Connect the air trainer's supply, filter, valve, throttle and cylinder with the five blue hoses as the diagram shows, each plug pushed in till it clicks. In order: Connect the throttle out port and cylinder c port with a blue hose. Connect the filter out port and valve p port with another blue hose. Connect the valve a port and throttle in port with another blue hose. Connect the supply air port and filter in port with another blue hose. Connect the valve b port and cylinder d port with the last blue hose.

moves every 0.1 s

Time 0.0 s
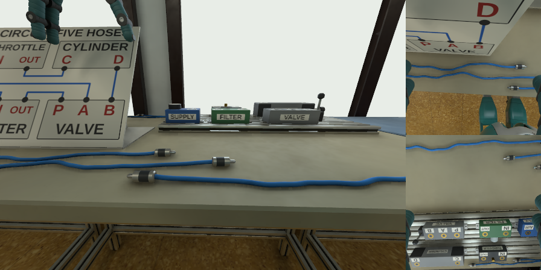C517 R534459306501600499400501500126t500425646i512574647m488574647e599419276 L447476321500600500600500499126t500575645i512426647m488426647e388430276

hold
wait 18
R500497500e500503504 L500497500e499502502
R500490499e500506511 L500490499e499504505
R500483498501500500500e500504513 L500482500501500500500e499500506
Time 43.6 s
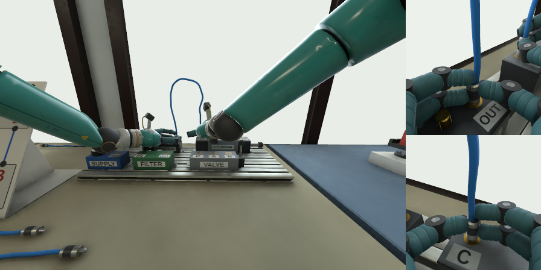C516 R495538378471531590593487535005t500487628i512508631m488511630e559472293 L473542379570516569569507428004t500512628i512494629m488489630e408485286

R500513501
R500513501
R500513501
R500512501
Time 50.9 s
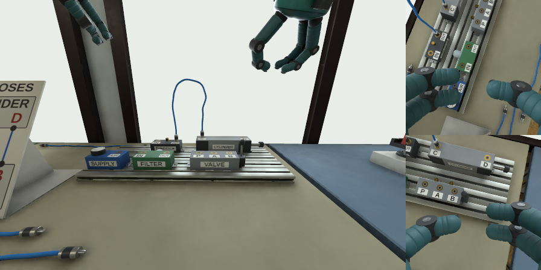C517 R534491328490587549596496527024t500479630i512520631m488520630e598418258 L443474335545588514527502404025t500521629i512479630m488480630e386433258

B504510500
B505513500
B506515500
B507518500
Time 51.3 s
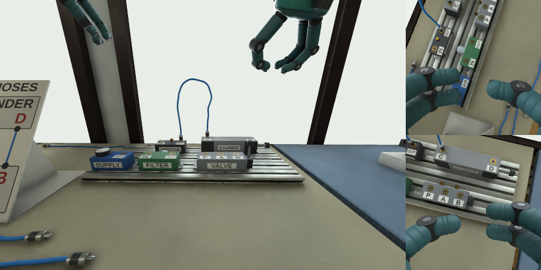C517 R534491328490587549596496527024t500479630i512520631m488520630e598418258 L443474335545588514527502404025t500521629i512479630m488480630e386433258

B508520500
B508523500
B509525500
B511527500
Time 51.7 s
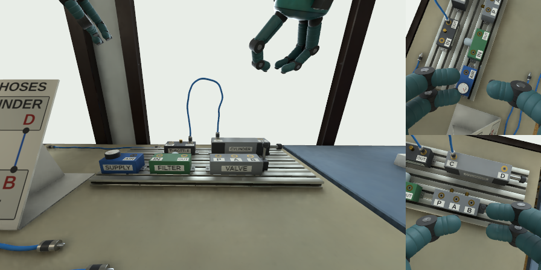C517 R534491328490587549596496527024t500479630i512520631m488520630e598418258 L443474335545588514527502404025t500521629i512479630m488480630e386433258

B512529500
B512531500
B512532500
B513533501
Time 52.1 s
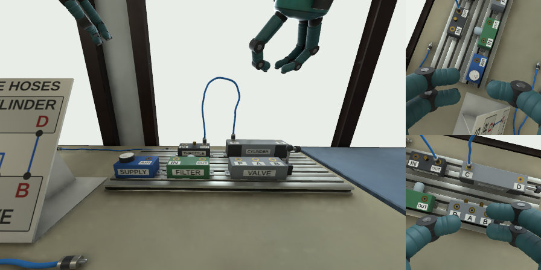C517 R534491328490587549596496527024t500479630i512520631m488520630e598418258 L443474335545588514527501404025t500521629i512479630m488480630e386433258

B514535501
B514537500
B515537500
B515538500
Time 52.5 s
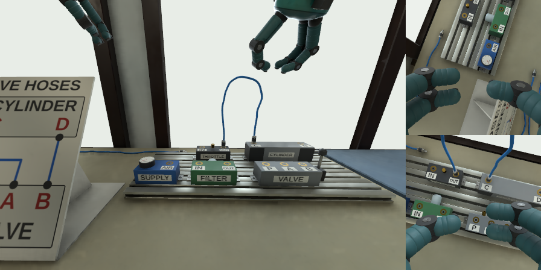C517 R534491328490587549596496527024t500479630i512520631m488520630e598418258 L443474335545588514527501404025t500521629i512479630m488480630e386433258

R500500500 B515539500
B515539500
B515539500
B515539500
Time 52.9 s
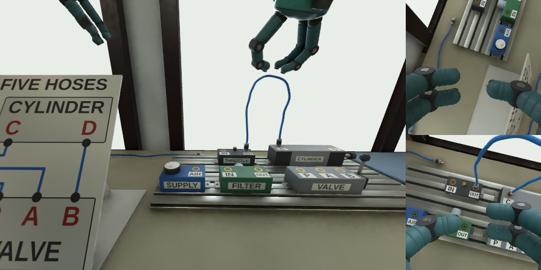C517 R534491328490587549596496527024t500479630i512520631m488520630e598418258 L443474335545588514527502404025t500521629i512479630m488480630e386433258

B515538500
B515538500
B515538500
B515537500
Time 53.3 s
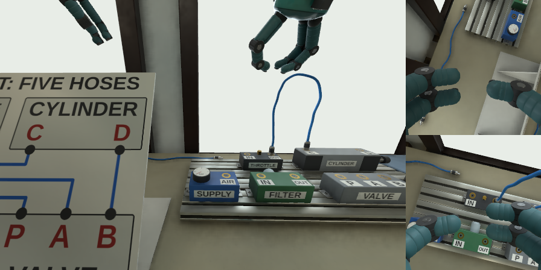C517 R534491328490587549596496527024t500479630i512520631m488520630e598418258 L443474335545588514527502404025t500521629i512479630m488480630e386433258

B514535500
B513534500
B513533500
B512531500
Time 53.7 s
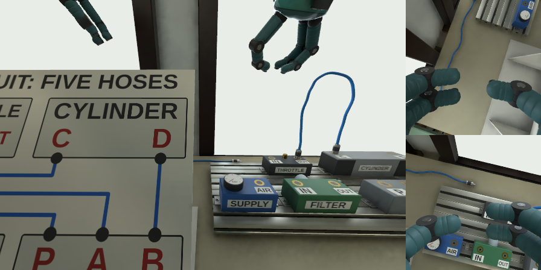C517 R534491328490587549596496527024t500479630i512520631m488520630e596418259 L443474335545588514527501404025t500521629i512479630m488480630e384433259

B511529501
B511528501
B510526500
B509523500
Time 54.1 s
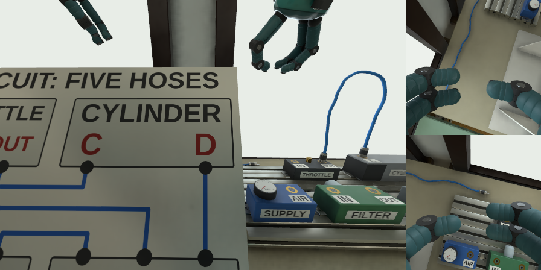C517 R534491328490587549596496527024t500479630i512520631m488520630e598418258 L443474335545588514527501404025t500521629i512479630m488480630e386433258

B508521500
B508519500
B507516500
B505513500
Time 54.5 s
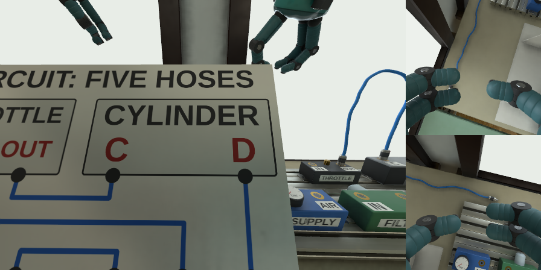C517 R534491328490587549596496527024t500479630i512520631m488520630e598418258 L443474335545588514527501404025t500521629i512479630m488480630e386433258

B504511500
B503508500
B502505500
hold
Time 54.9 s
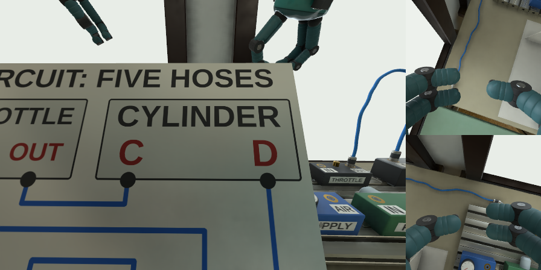C517 R534491328490587549596496527024t500479630i512520631m488520630e598418258 L443474335545588514527501404025t500521629i512479630m488480630e386433258

hold
hold
hold
hold
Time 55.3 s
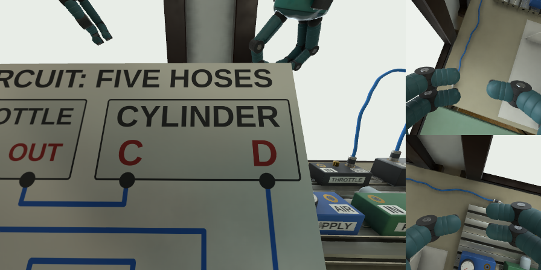C517 R534491328490587549596496527024t500479630i512520631m488520630e598418258 L443474335545588514527502404025t500521629i512479630m488480630e386433258

R502508503498501500500 L498512503499502502500
R506517506496502499500 L497525506499504504500
R510526509494503499500 L495537510499506506500
R512529511493504499500 L493542512498508507500
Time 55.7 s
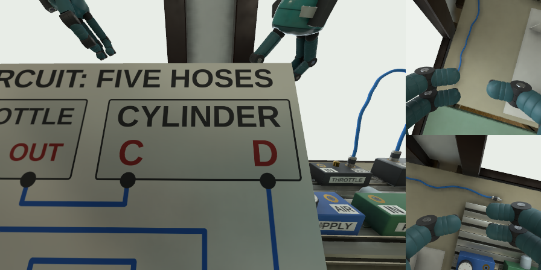C517 R537498331492589544597496525024t500479630i512520631m488520630e597421262 L442484337541591511522502402025t500521629i512479630m488480630e387436262

R513532511492504499500 L492546512498509508500e512512519
R513533511492504499500 L492546511499509510500e513511518
R514534511491505499500 L492546510499509511500e514512518
R515536510489505499500 L493548509499509512500
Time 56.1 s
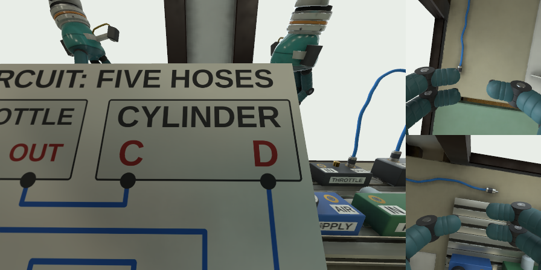C517 R542511335496594534598497520024t500479630i512520631m488520630e594428269 L438502341530595504509501400025t500521629i512479630m488480630e393442271

R516535511489504499500 L495546508500507513500
R518536511490503499500e494523517 L496547508500505514500
R520537510491501500500e497525515 L498548508500503514500
R522537509491500500500e499528514 L500547508500501514500
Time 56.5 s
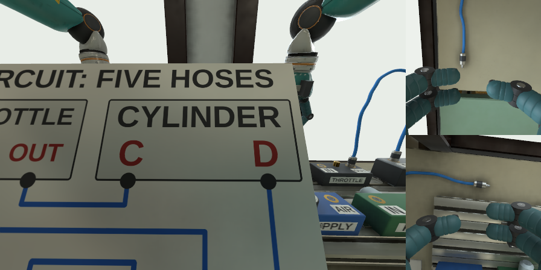C517 R550529340498599517599499515024t500479630i512520631m488520630e592439277 L435526345509600500499500400025t500521629i512479630m488480630e401448279

R520535508492499499500e498527513 L501543507500499513500
R516529507494498499500e497524511 L502536506501499511500
R511523504494499499500e496520508 L502528505501500508500
R506516502496500500500e495514507 L502520503501500505500
